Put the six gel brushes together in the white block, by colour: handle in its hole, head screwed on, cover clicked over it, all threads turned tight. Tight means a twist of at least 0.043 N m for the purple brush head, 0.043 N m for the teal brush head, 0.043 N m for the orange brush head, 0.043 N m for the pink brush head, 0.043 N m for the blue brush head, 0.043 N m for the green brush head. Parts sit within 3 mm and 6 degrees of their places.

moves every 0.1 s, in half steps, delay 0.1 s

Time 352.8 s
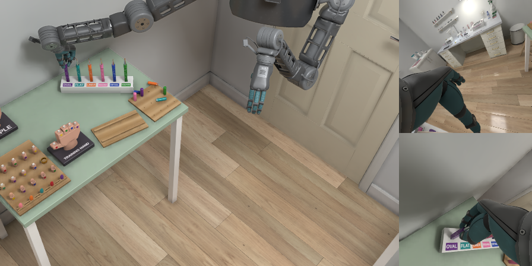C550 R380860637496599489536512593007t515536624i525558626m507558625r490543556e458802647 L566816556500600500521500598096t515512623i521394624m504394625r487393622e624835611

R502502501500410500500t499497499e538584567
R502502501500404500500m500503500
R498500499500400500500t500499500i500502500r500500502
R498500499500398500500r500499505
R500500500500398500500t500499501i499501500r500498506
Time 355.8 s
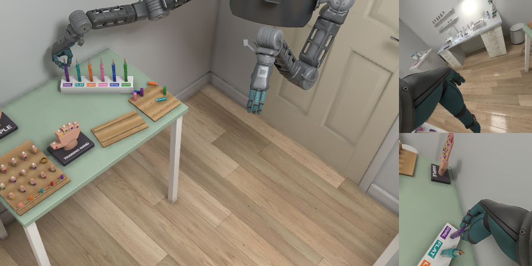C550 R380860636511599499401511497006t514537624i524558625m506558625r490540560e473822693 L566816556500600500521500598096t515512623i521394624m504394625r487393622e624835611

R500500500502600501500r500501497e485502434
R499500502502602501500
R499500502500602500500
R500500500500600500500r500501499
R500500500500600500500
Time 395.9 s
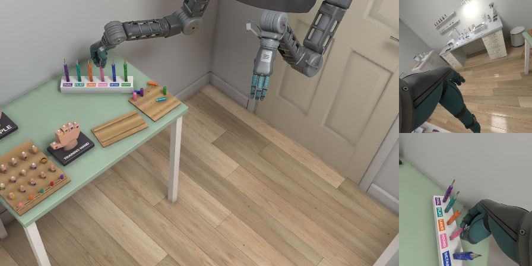C550 R417860639506599491429511570005t514537624i523559625m506557624r490541557e507827677 L566799556500600500521500598096t515512623i521394624m504394625r487393622e624818611

R502500501501606498500r499501499
R502500501501608498500e468472388
R500498500500608500500e473458368
R501500498500600500500e475446367
R503500497501562498500
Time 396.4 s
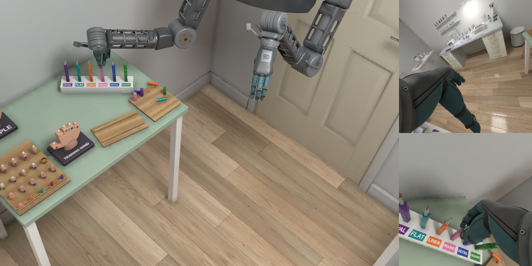C550 R417860640497599489517512598006t514537624i523559625m506557625r489543556e500822647 L566799556500600500521500598096t515512623i521394624m504394625r487393622e624818611

R503500499501524498500e492482468
R500502504502504501500
hold
hold
R500500500500496500500t502509497
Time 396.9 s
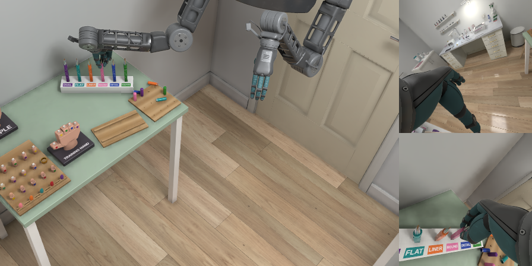C550 R417860639495599490544511589005t514537624i523559625m506557625r489543556e498816636 L566799556500600500521500598096t515512623i521394624m504394625r487393622e624818611

R500498500500486500500t501504499i500497499m500499500e511500490
R498498499500452500500t500499500i500501500m500501500
R499498497500416500500t500497500i500503500m500503500
R501502503500396500500t500496500i499504500m500504500
R501502503500394500500
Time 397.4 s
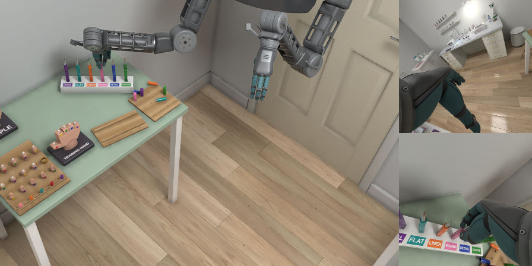C550 R417860639498599489514511598009t514536624i524561626m506558625r489543556e504820639 L566798556500600500521500598096t515512623i521394624m504394625r487393622e624818611

R498500499500394500500t500497500i500501500r500499502e547538588
R499498497500392500500m500501500r500499505
R500500500500392500500
R500500500500394500500t501500500i500499500r501499505e526514601
R500500500500394500500t501500500r501499505
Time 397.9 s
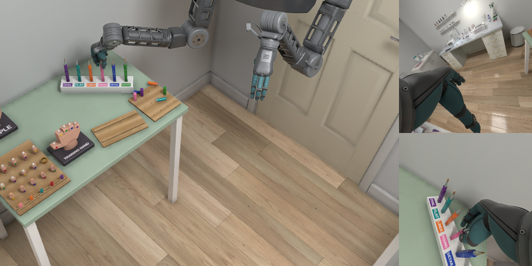C550 R417860639507599492427510567015t514532624i523563626m506561625r489542560e515829661 L566799556500600500521500598096t515512623i521394624m504394625r487393622e624818611

R500500500498392499500
R500500500498392499500r500499503
R497500501498394499500
R497498501498394499500e451462616
R497498501498394499500m501501500r500500501
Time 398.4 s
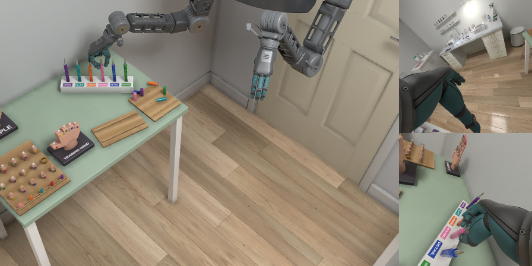C550 R418860639510599502403510479015t515532624i523562626m506561625r490540565e514827687 L566799556500600500521500598096t515512623i521394624m504394625r487393622e624818611

R497498501498392499500
R498500499498392499500
R498500499499394497500e425452537
R497498501499400497500
R497498501498436499500
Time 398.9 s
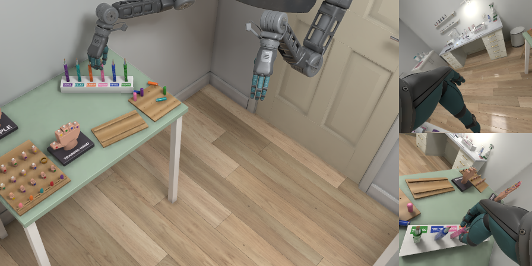C550 R418860639503599510462510408015t515532624i523562626m507562625r490540566e497815707 L566799556500600500521500598096t515512623i521394624m504394625r487393622e624818611

R497498501498474499500
hold
hold
R498500499500502500500t500505500i500494500m500495500
R501502498500504500500
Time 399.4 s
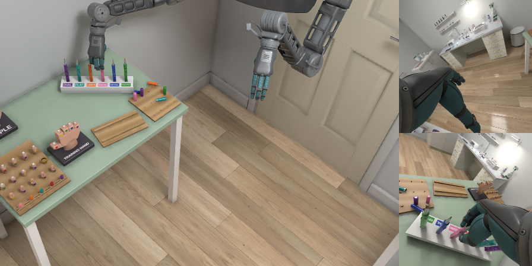C550 R417860639501600509490510401015t515532624i523562626m507562625r490540566e491811708 L566799556500600500521500598096t515512623i521394624m504394625r487393622e624818611

R503502499500508500500
R500500500500516500500t500502499i500498499m499500500
R500502500500548500500t501507498i499497498m499499499r500500498
R500502500500584500500t502511496i499495497m499497498r500500497e558536486
R500500500500602500500
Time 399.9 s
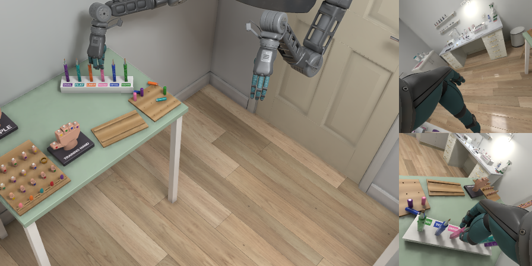C550 R417860639503600509473510404008t514535624i524558626m506558625r490540566e494813708 L566799556500600500521500598096t515512623i521394624m504394625r487393622e624818611

R498500499500606500500i499493498m500496498r500500497
R496498498500608500500r500500497e563546436
R498498499501608503500i498492498
R500498500502608501500m500497499r500500497
R500500500502606501500e515520432
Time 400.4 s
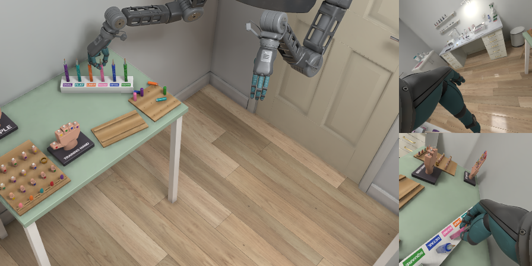C550 R417860639510599502407510465005t514537623i524558625m506557624r490540561e511824695 L566799556500600500521500598096t515512623i521394624m504394625r487393622e624818611

R498500499500606500500t503509498r500501497e475502472
R498500504502608501500e449492491
R498498505502608501500e455496458
R499498502500608500500t504509497r500501498
R501500498500608500500e478502396
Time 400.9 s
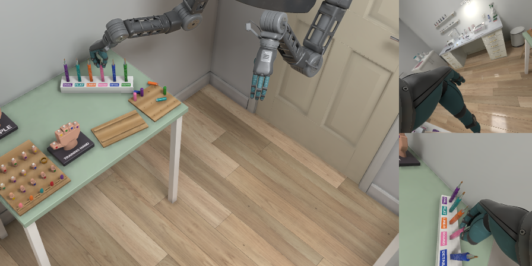C550 R417860640508599493417510555006t514537624i524558626m506557624r490541558e507826683 L566799557500600500521500598096t515512623i521394624m504394625r487393622e624818611

R501500498500608500500
R500500500500606500500
R500500500500608500500e476474376
R500500500501608498500e479458353
R503500497501600498500e479444358
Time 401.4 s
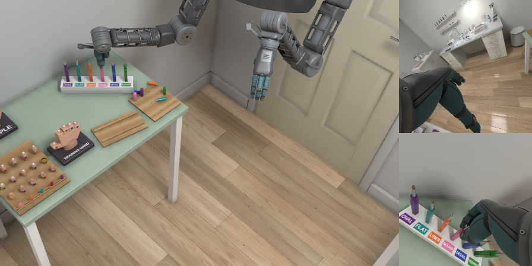C550 R417860640499599488498511599006t514537624i524558626m506557624r490542556e501824656 L566799556500600500521500598096t515512623i521394624m504394625r487393622e624818611

R503500497501562498500
R503502499500524500500
Re500498491
hold
hold
